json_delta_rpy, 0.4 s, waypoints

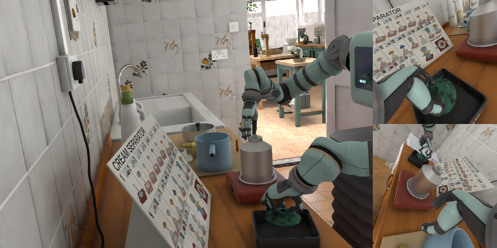R 414 -151 143, 0 1 -100, 62 78 1, 45, tips 13 11 104, 20 68 105, 6 68 105. L 460 263 65, -18 -33 -93, -91 42 3, 18, tips 13 -18 91, 14 -59 92, 5 -38 53. Base. Camera 747 1065 502, -9 -97 -23, -99 12 -10

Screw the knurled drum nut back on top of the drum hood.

{"right": {"position": {"x": -11.7, "y": -67.0, "z": -96.0}, "rotation": {"roll": -0.1, "pitch": -0.2, "yaw": 14.0}, "grip": 0.57, "thumb": {"thumb_x": 0.0, "thumb_y": 0.1, "thumb_z": 0.0}, "index": {"index_x": 0.0, "index_y": 0.2, "index_z": 0.0}, "middle": {"middle_x": 0.0, "middle_y": 0.1, "middle_z": 0.0}}, "left": {"position": {"x": -0.1, "y": -0.6, "z": -0.2}, "grip": 0.03, "thumb": {"thumb_x": 1.1, "thumb_y": -10.5, "thumb_z": -4.7}, "index": {"index_x": 2.0, "index_y": 10.7, "index_z": -4.7}, "middle": {"middle_x": 0.0, "middle_y": 0.0, "middle_z": -0.1}}}
